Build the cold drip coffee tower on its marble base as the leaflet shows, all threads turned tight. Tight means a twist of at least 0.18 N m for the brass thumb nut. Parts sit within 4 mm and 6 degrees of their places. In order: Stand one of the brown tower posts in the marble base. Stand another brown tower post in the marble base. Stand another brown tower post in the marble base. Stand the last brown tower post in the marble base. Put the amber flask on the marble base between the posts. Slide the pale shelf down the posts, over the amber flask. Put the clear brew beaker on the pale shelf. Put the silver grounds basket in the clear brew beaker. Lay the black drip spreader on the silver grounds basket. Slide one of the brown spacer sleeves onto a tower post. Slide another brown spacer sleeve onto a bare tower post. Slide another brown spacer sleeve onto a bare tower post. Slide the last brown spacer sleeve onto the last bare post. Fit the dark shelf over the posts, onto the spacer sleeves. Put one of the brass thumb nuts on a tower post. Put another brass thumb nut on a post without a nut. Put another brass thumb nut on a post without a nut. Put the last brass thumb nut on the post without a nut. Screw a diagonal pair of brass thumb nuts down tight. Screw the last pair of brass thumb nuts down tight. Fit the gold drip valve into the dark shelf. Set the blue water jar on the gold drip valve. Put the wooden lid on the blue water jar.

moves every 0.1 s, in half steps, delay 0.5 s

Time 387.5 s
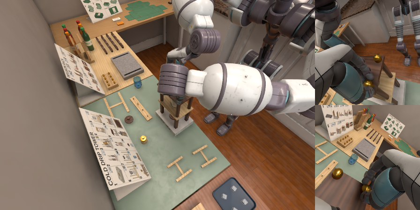C555 R520631398500600500441500580015t521540653i533577654m508575654e526539481 L522632358500600500476500403015t520460653i533425654m509423654e620589325

Rt502513496i499493498m500494498 L498500501500498500500t501487497i499506498m500506498
R498502501500496500500t500501500i500499500m500499500 L498498501500496500500t500499500i500500499m500501500
R498502501500476500500t500499500i501500500m500501500 L500498500500476500500t500501500i500499500m500499500
R498500501500440500500t500499500i500501500e496490541 L500498500500440500500e559496460
R500500500500408500500i500501500m500501500 L500498500500408500500t500500499i500499500m500499499
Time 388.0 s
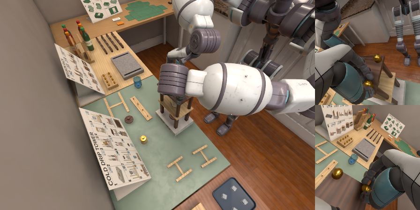C555 R520631398500600500441500580015t522541653i534577654m509575654e526540481 L522632358500600500476500403015t520460653i534425655m509423654e620589325

R502498499498394501500t500499500i500502500m500502500e488494590 L502496499501394502500t501500500i500499500e605484442
R501500502498396501500t500496500i500505500m500505500 L502498499503396503500t501504500i499496500m500496500
R500498500498402501500t500493500i499507499m500509500e486512603 L502498499503402503500t502507500i499492500m500493501e594464460
R498502501498408501500t500495500i499505499m500509500 L500504500503408503500t501506500i500494500m500494501
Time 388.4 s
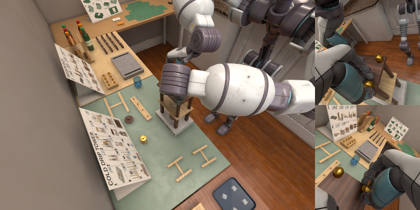C555 R520631398500600500433500574017t522538653i535578655m509575654e526539482 L522632358500600500486500401019t520462653i534424654m509422655e621589324

R498500501497416499500i499502500m500504500e488526600 L500500500501416504500t501503500m500498500
R499500503497422499500 L501498502501422504500
R501498502497426499500e492532588 L501496502499426503500
R501502502497426499500i500499500 L503500501499426503500
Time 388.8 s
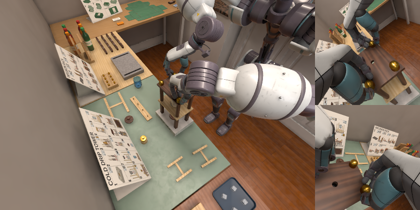C555 R520631398500600501401500513024t522536653i534581655m509579654e524538498 L522631358501600499553499415024t520464653i533421655m509419654e639586314

R498498501497426499500m500499501e496538579 L500500500499426503500e510440512
R498500501497426499500 L500500500501428502500e495468510
R498498501497428499500 L498500501500428500500e484510501
R498500501497428497500 L500502500498428501500e468550499
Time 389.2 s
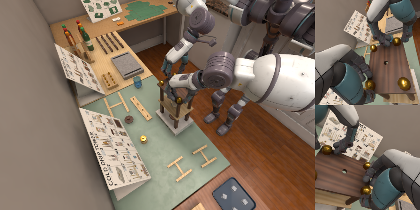C555 R520631398499600502410500457032t521532653i533585655m509585654e521543516 L522632358501600500591499458032t521469653i534416655m509415654e651576310

R497500499497428497500t500502500i500498500m500497500 L499502498498428501500t500497500i500503500m500502500
R495502497497430499500t500505500i500494500m500494500 L499504498498430501500t500493500i500506500m500505500
R496502499497434499500t500508500i500491500e481568512 L498500501497432499500t500490500i500509500m500509500
R498500501499438498500t500509500i500495500m500494500 L499502503497438499500t500494500i500505500m500510500
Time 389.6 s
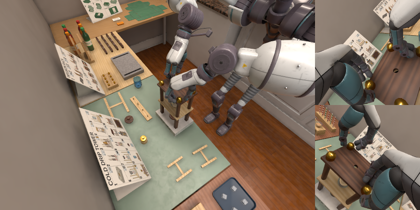C555 R520631398499600501442500419032t521532653i533584655m509584655e520550530 L522632358501600501600499507032t521469653i534416655m509416654e653566312

R499502503499462496500t500498500i500495500m500494500 L499502503497462499500t500502500m500505500
R499502498499488498500t500504499m500497499 L498504501497488499500t501499500i499502500m500499500
R501504497499504498500t500516495i499492498m500492496 L501504497497504499500t503487497i499507498m500504498
R501502497500508500500t502529490i498489495m499489494 L502502499497508499500t503474492i498512496m499508496
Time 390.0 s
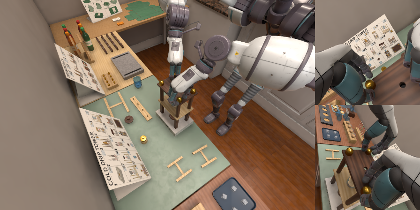C555 R520631398498600500487500401025t522535653i533581655m509580655e519557536 L522632358500600502585499553025t521464653i534420655m509419654e647572313

R500502500499510498500t502523493i499492497m499492496 L500502500498508501500m499509496
R498502501500512500500t502525491i498491496m499490495 L499504498500512500500t503474491i498513496m499510496
R499500498500532500500t502527490i498489496m500489495 L499504498500532500500t503479493i498512496m500508496
R501500497500554500500m500488494 L499502498500554500500t503476491i498513495m500510495
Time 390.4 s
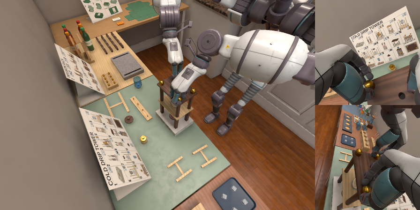C555 R520632398499600500508500400019t522536653i534575655m509576655e516566537 L522632358500600501571499570019t520463653i534423655m509424654e641570316

R501500497500566500500t503528490i498487495m500487494e505480494 L501502497500568500500t504472489i497515494m500512494e547522475
R501500497500572500500t503529489m499486494e495504485 L501502497503574501500t504470488i497516494m499513494
R499500498501576502500i498487495 L499502498503576501500e539512484
R497500499501578502500 L497504499503578501500i497517494
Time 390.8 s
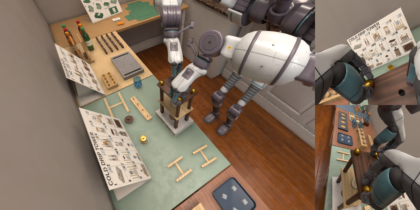C555 R520632398500600500501500400015t522539652i533575654m508576654e516565537 L522632358500600500577500564015t521460653i534424655m508425654e642570315

R499500498501578502500 L499502498501578502500
R499500498501578502500 L499504498503578501500e504538492
R499500498501578502500 L497502499502578499500e489548497
R499500498503578501500 L496502499502578499500e471582501
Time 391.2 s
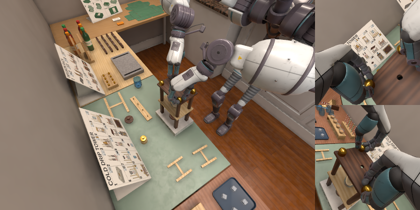C555 R520632398501600500456500410015t522540652i533574654m509576654e517562536 L523632358501600500597500523014t521459652i534424655m509425653e650574311

R499500498503584501500e503466403 L497502499502584499500e451612509
R499500498503590501500 L499504498502590499500
R500500500503570501500 L498502501502570499500
hold
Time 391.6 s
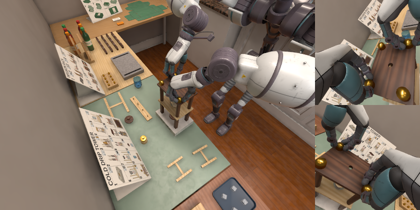C555 R520632398501600499416500446015t522540652i534574654m509576654e516558527 L523632358500600499595500470014t521459652i534423655m508426653e653579309

L499502504499510498500t503472489m500511495
R501500502503502501500 L501502502
hold
hold
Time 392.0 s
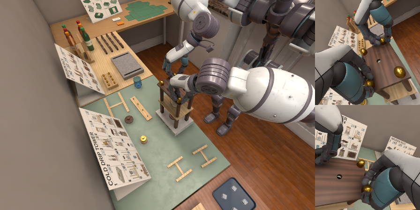C555 R520632398500600499400500501015t522540652i534574654m509576654e517552510 L522632358499600500564501423013t521459652i534423655m508426653e645596311

hold
R499500503500538500500e507488462 L501504502500538500500
R499500503500570500500 L501504502500570500500
R499500498502560499500 L498504501502560499500
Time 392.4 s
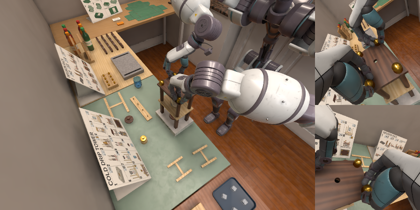C555 R520632398500600500400500509015t522540652i534574654m509576654e517552504 L522632358500600500557500418013t521459652i534423655m508426653e642598312

R497500497502526499500 L497504499501528497500
hold
hold
hold
